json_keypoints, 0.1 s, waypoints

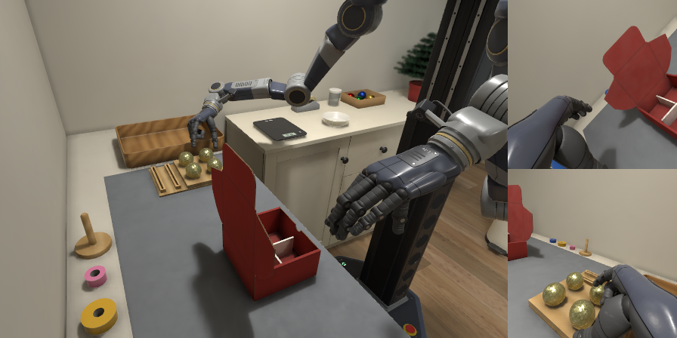R 494 -409 73, 13 60 -79, 91 25 34, 53, tips 15 1 125, 15 96 126, 7 43 74, -10 40 66, -22 39 59. L 489 277 245, 26 0 -97, -93 26 -25, 96, tips 15 12 123, 21 -106 124, 4 -106 125, -13 -107 122, -28 -104 102. Base. Camera 812 503 545, -42 -75 -51, -88 48 3
{"right": {"points": [477.4, -480.8, 168.2, 460.5, -418.1, 60.9, 526.7, -399.9, 86.0], "thumb": [15.5, 1.3, 125.0], "index": [15.4, 95.6, 125.8], "middle": [6.5, 43.2, 74.5], "ring": [-10.0, 40.1, 65.8], "little": [-21.5, 38.7, 59.3]}, "left": {"points": [458.1, 277.6, 361.4, 434.5, 292.1, 231.1, 542.9, 262.3, 259.8], "thumb": [15.0, 12.0, 123.1], "index": [21.1, -105.7, 124.2], "middle": [4.0, -106.2, 125.3], "ring": [-12.6, -106.9, 121.5], "little": [-28.2, -104.4, 102.2]}, "base": [0.0, 0.0, 0.000]}

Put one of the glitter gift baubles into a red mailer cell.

{"right": {"points": [478.8, -472.9, 148.6, 466.9, -409.6, 42.7, 523.7, -394.2, 63.9], "thumb": [15.4, 7.0, 124.8], "index": [15.4, 85.4, 125.2], "middle": [6.3, 43.1, 74.9], "ring": [-10.1, 39.2, 64.9], "little": [-21.0, 39.6, 59.4]}, "left": {"points": [458.4, 277.5, 361.5, 434.7, 291.6, 231.1, 543.2, 262.1, 259.8]}, "base": [0.1, -0.1, 0.000]}
